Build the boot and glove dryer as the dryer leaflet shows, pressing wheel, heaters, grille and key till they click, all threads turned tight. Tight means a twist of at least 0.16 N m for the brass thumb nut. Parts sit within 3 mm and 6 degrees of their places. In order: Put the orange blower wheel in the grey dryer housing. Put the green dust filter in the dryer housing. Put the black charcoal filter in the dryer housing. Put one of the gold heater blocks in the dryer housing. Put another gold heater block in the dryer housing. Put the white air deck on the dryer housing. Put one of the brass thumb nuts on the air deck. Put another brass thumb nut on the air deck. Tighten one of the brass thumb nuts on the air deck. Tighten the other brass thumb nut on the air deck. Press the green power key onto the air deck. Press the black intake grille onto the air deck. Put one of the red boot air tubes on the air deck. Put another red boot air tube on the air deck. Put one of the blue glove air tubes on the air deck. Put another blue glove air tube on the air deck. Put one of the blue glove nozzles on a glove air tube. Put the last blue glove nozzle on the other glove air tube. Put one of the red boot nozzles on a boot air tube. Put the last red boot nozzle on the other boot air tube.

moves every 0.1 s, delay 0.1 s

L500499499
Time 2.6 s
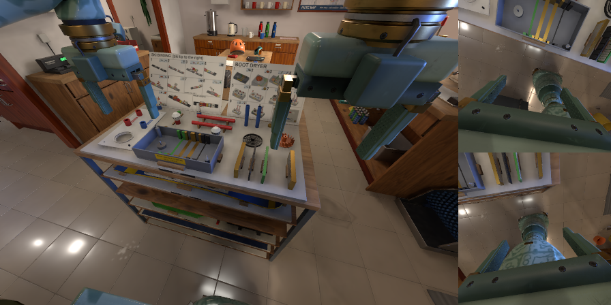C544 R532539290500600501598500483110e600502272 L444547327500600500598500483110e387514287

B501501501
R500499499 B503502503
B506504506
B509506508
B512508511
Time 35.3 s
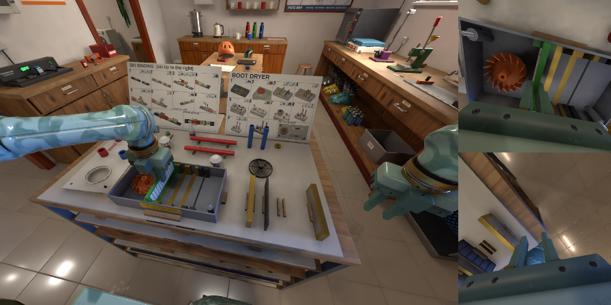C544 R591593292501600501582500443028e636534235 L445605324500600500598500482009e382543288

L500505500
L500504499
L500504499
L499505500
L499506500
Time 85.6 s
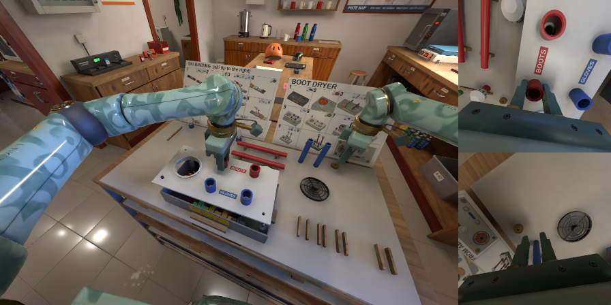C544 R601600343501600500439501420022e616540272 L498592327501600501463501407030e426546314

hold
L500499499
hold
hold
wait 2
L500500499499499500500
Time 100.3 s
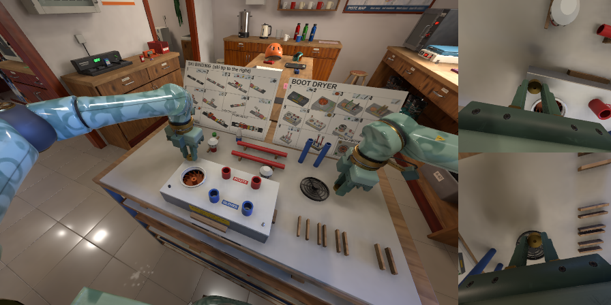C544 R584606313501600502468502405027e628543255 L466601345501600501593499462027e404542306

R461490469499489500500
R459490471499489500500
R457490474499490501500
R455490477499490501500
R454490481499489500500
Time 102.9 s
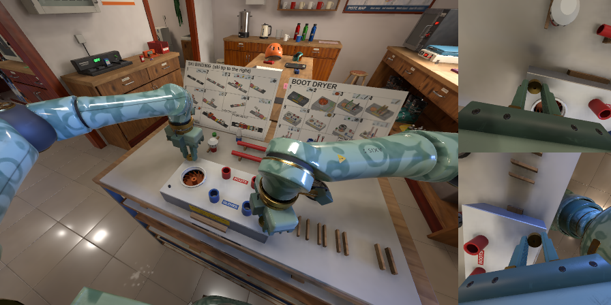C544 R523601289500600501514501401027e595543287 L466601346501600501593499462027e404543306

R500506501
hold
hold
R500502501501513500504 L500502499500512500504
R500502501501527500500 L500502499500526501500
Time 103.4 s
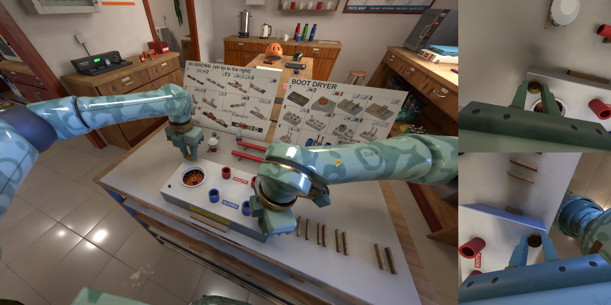C544 R523602289500600501507501400027e595545287 L466601346502600501589499455027e404543306

R500502502501539500500e500517499 L500502499500538501500
R500502502501548500500 L500502499500547501500
R500502502501552501500 L500502500500551501500
R500502502501553501500 L500502500500551501500
R501502503500553500500 L500502500500551501500
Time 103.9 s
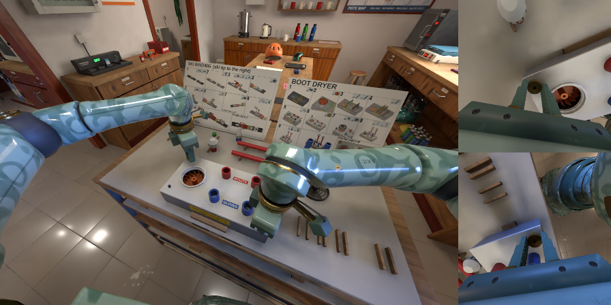C544 R523602288500600501435501424027e595553286 L466601346501600501534501406027e404548306

R501502503500551500500 L500502500500549501500
R501502503501538500500 L500502500500537501500
R501502503501525500500e499512498 L500502500500524501500
R501502503501520500500 L500502500500519500500
R501502503501518500500e500503499 L500502500500518500500
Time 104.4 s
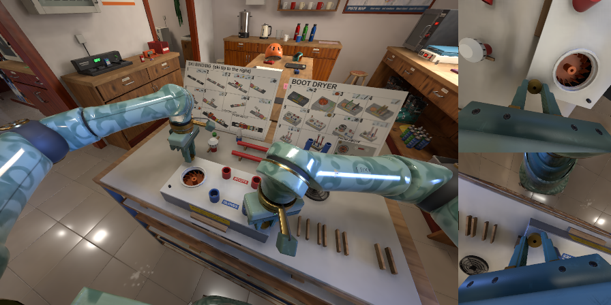C544 R523602288501600501401501486027e594560285 L467601346501600501466502406027e405551306

R501502503500518500500 L500502500500517500500
R501502503500521500500e501501499 L500502500500519500500
R501502503501533500500e501499500 L500502500500532500500
R502502503501546500500e501498500 L500503500500545501500
R502501502500552500500e501501499 L500503500501550501500
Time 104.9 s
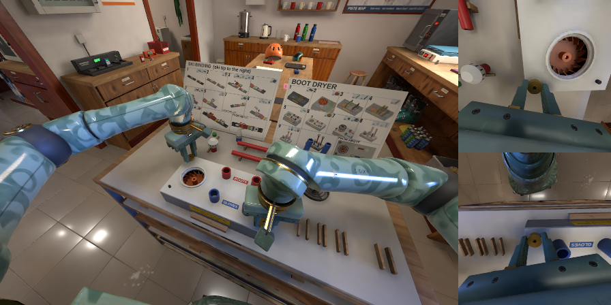C544 R522603289500600501406500535027e594560285 L466601346501600501426502433027e405554306

R501501501500553500500e500503499 L500503500501551500500
R500501500500553500504e500500500 L500503500500551500500
R500501501500551500500e501500500 L500503500500552501500e504516498
R500501501500542500500e501500500 L500503500500552501500
R500501501500532500500e501499500 L501503500500549500500
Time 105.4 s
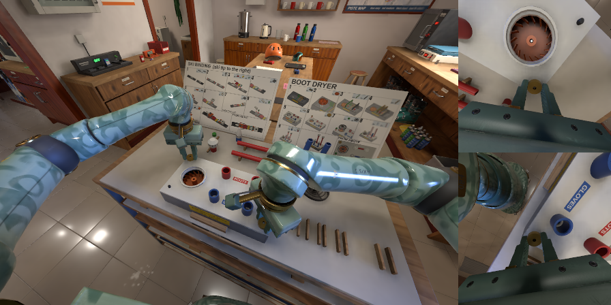C544 R523603289501600501475500597025e594560285 L466602346501600502403501523027e406561305

R500501501500518500500 L501503500500537500500
L501503500500524500500
L500503500500519500500
L500503500500518500500
R499501502500501500500 L500503500500517500500
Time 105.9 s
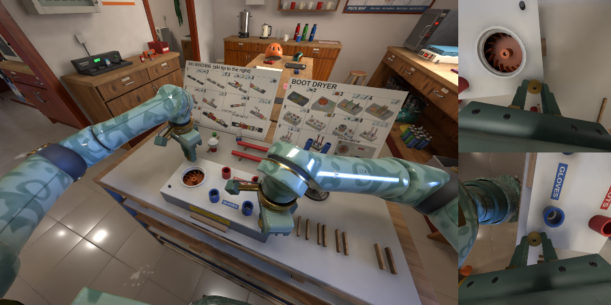C544 R523603289501600501497499600025e594560285 L466602346502600502431500572027e407565304

L500503500500518500500
L501503500500522501500
L501503500500524501500
L501502500500516500500
hold
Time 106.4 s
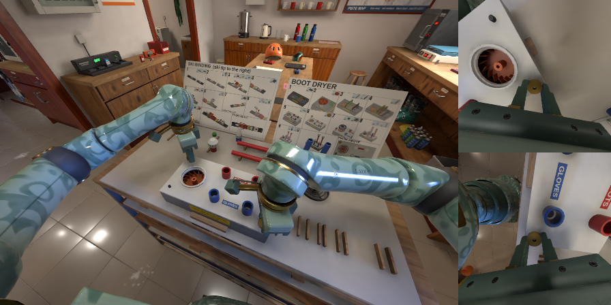C544 R523603289501600500498500600025e594560285 L466602346502600502462499592027e408567304

hold
R500500501500500501510 L501501500500501500510
R500499501500498501500 L501500500500499500508
R500499500500488500500 L500500500500488499500
R500499499500476500500 L499499499500476499500
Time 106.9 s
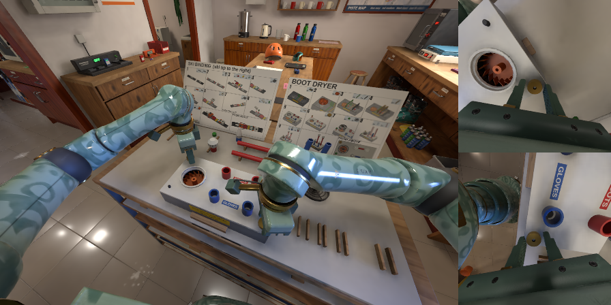C544 R523603288500600500490500599035e594559285 L466602345502600501457500590035e408566303

R499500499500463500500 L499499499500463499500
R500500499500454500500 L500499500499454499500e497492501
R500499499500450500500 L500499500499451499500
R500499499500450500500 L500500499500450500500
R500500499500450500500 L500499499500449500500
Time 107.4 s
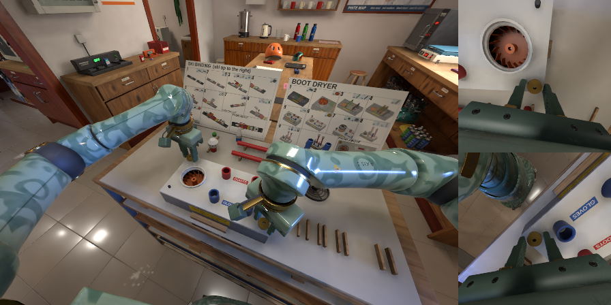C544 R523603289501600500424500565035e595551286 L466602345502600501407502537035e406561304

R500500499500450500500 L500499500500449499500
R500499500499450500500 L500500500500450499500
R500499500499450500500 L500500499499450499500
R500500499500450501500 L500499500499450499500
R500500499500449501500 L500499500500450499500
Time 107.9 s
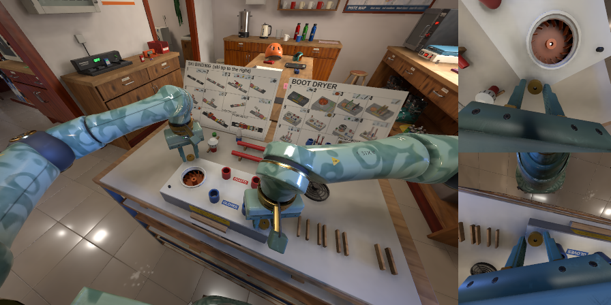C544 R523603289501600500403501475035e595541287 L467602345502600502418503443035e404554305

R500499499500449500500 L500499499500450500500
R500499500500450500500 L499500499499449499500
R500500500499450501500 L500500500499449499500
R500500499499450501500 L500499500499450499500
R500499499500450500500 L501499499500450499500
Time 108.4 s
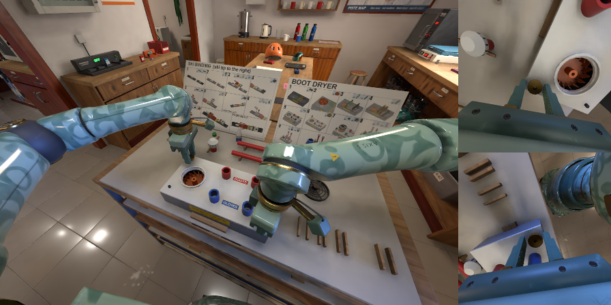C544 R523603289501600500467500406035e593533287 L466602345502600502501502400035e404549305

R500499499500450500500 L500499499500450500500
R500500499500450501500 L499499499499450499500
R500500500500449501500 L500500500499449499500
R500499500500449500500 L500500500499449499500
R500499500500450500500 L500499499500450499500
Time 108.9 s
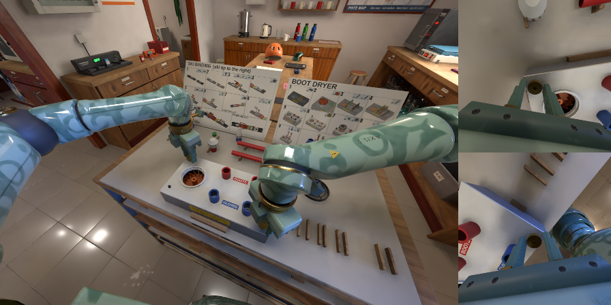C544 R523603289501600501559500420035e591526287 L466602346501600502583500444035e404543306

R500500500500450500500 L500499499500450499500
R500500499499452500500 L500499499499451499500
R500499499499460500500 L500499499499460500500
R500500499500470500500 L500500500500470500500
R500500499500483500500 L500500500500484500500
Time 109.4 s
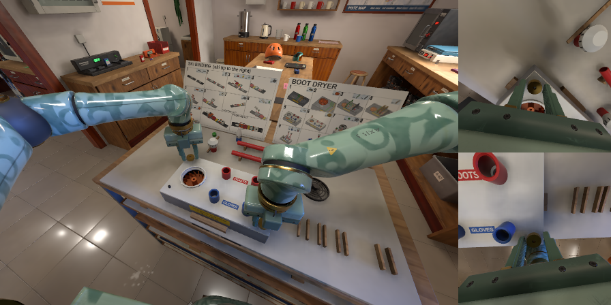C544 R523603289501600501600499493035e589521286 L466602345501600501596499527035e404538306

L500499499500495500500
R500499500
hold
R500500500500500500494 L500499500500501500494
hold
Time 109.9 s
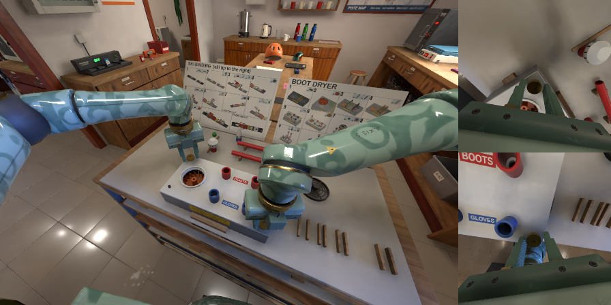C544 R523603289501600501600499502033e589520286 L466602345501600501593498536031e404538306

R500500499500500500494 L500500500500500500494
hold
R501499499500500500494
hold
L500500500500500500494
hold
R501499499500503500500 L500500500500502500500
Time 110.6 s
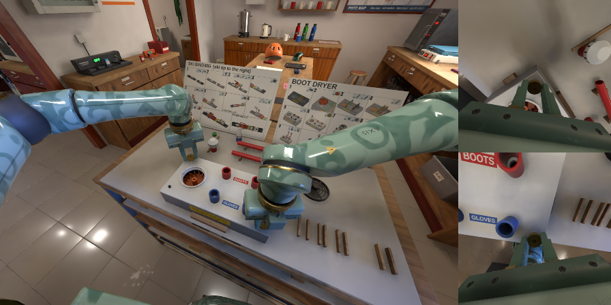C544 R523603289501600501600499502025e589520287 L466602345501600501593499536027e404538306

R501499499500513500500 L500500500500512500500
R501499499500526500500 L500500500501524500500
R501499499501539500500 L500500500501537500500
R501499500501547500500 L500500500500544500500
R501499500500539500500 L500500500500535501500
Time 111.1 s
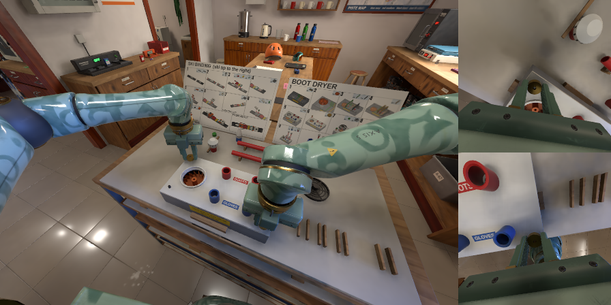C544 R523603289501600501582500443025e591524287 L466602345502600501597499478027e404541306

R501499500500526500500 L500500500501523501500
R501499500500520500500 L500500500500518500500
R501499500500519500500 L500500500500517500500
R501499500500518500500 L500500500500517501500
R501499500500521499500 L500500500500519500500
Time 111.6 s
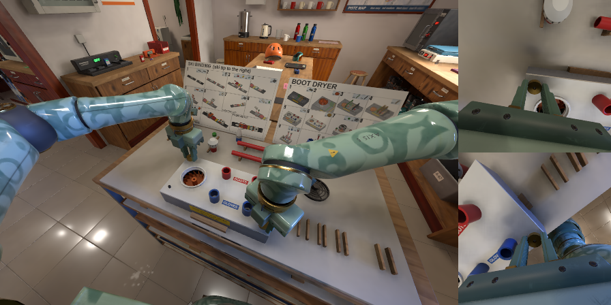C544 R523603289501600501559500419025e592526287 L467602345501600501585499448027e404543306

R501499500501534499500e503511501 L500500500501531500500
R501499500501547500500 L500500500501544501500
R501499500501553500500 L500500500501549501500e501513500
R501499500501552500500 L499500500501548501500
R501499500500539500500 L499500500501536501500
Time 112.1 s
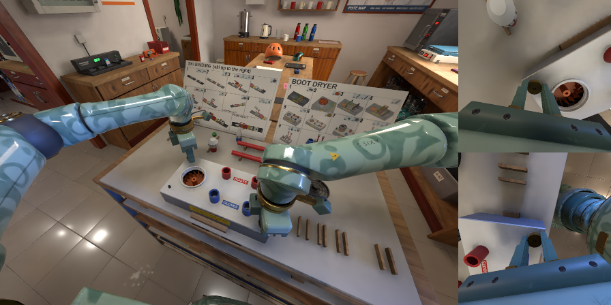C544 R523603288501600501479501402025e593533287 L467602345502600501524500403027e404548306

R501499500500525499500 L499500500501523501500
R501499500501519499500 L499500500500518501500
R501499500501518500500 L499500500500517500500
R501499500500518500500 L499500501501516500500
R501499500500520499500 L499500501501519501500
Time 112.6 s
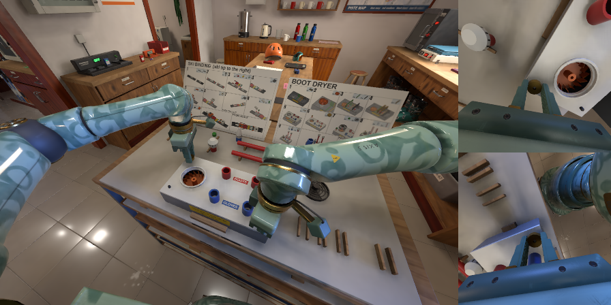C544 R523603288501600501442501419025e594537287 L467602345502600501485501401027e404550306

R501499500501533499500 L499500501501531501500
R501499500501547500500 L499500501501544501500
R501499500500553500500 L499500501501549501500
R501499500500552499500 L499500501501548501500
R501499501500539499500 L499500501501536501500
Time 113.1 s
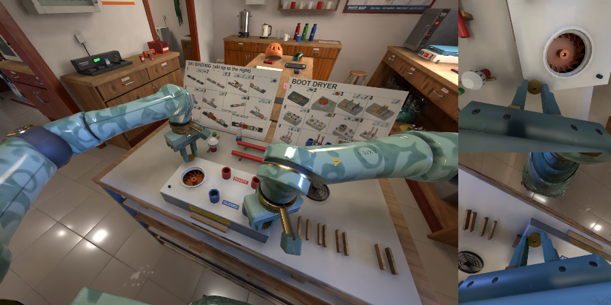C544 R523603288501600500401501489025e595544287 L467602345501600501420501441027e405555305

R501499501500525500500 L500500501500523501500
R501499501501519499500 L500500501500518501500
R501499501500518499500 L500500501501517500500
R501499501500518500500 L500500501501517500500
R501499501501520500500 L500500501500519500500
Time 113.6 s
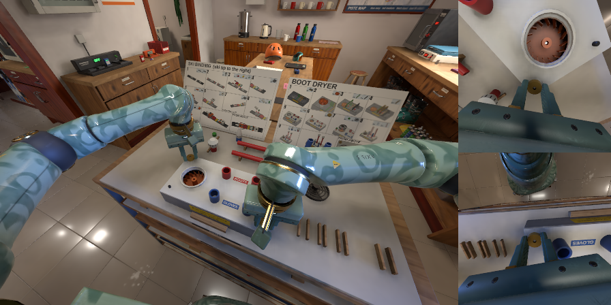C544 R523603288501600500405501530025e595548287 L466602345501600501403501475027e405557305

R501499501501532499500 L500500501500531501500
R501499501500546499500 L500501501501543501500e504513498
R501499501500553500500 L500501501501549500500
R501499501501551500500 L500501501500548500500
R501499501500535500500 L500501501500536501500
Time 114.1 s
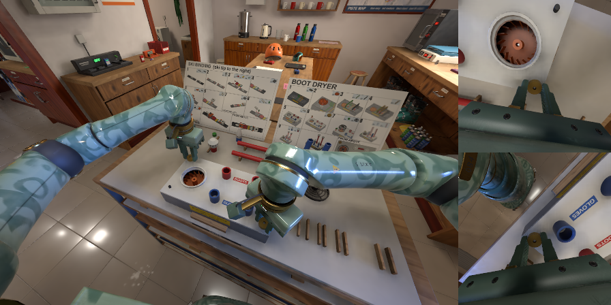C544 R523603289501600500458500591025e595556286 L466602345501600501414501551027e407563304

R501499501500518500500 L500501501501523501500
R501499501501511499500 L500501501501518500500
R501499501500510499500 L500500501501517500500
R501499501500510500500 L500500501500517501500
R501499501501509500500 L501501501500517501500
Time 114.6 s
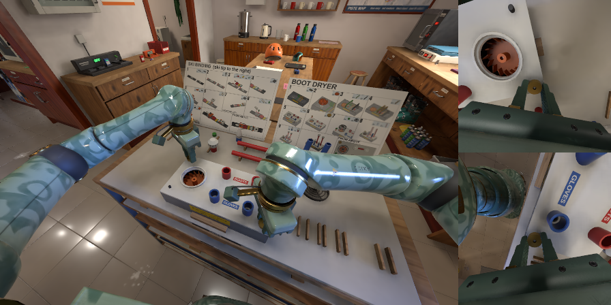C544 R523603288501600500483500599025e594558286 L466602345501600501440500580027e408565304

R501499501500505500500 L501500501501521500500
L501500501501524500500e503510498
L501500501501515500500
L501500501501505500500
hold
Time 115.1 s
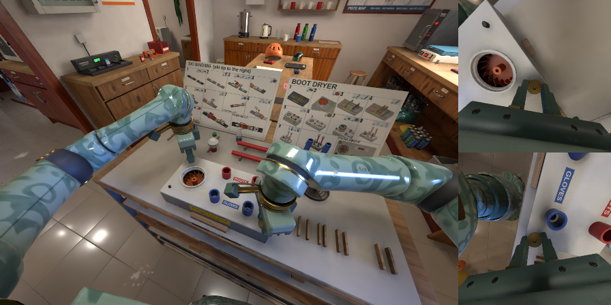C544 R523603288501600500488500599025e594559285 L466602345501600501466499594027e409568304

hold
R500500500500500500500
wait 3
R501500500500499500510 L501500501500499500510
L501500501500499500508
R501499500 L501500499501500500500
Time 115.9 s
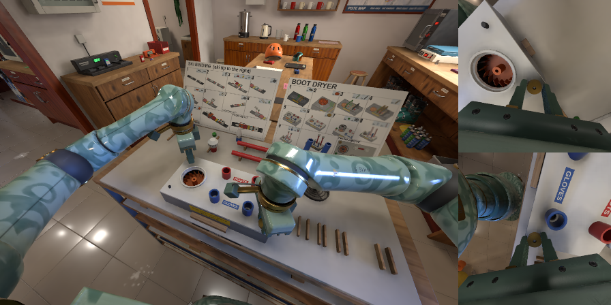C544 R523603288501600500488500599035e594559285 L466602345501600501465500594035e409567304

hold
R500499499501495500500 L499500499500495500500
R500500500501485500500 L500500500500484500500
R500500500500472500500 L500499500500472500500
R500500499500460500500 L500499499500460499500
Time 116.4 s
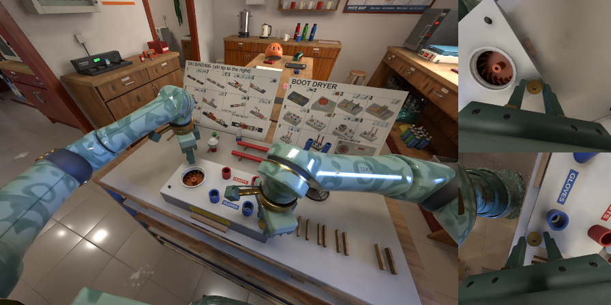C544 R523603288501600501472499596035e595556286 L466602345501600502450499587035e408566304

R500499499500453500500 L500499499500453499500
R500499499500450500500 L500499500500450499500
R500500500500450500500 L500499500500450499500
R500500500500450500500 L500499499500450500500
R499499499500450501500 L499499499500449500500e498492501
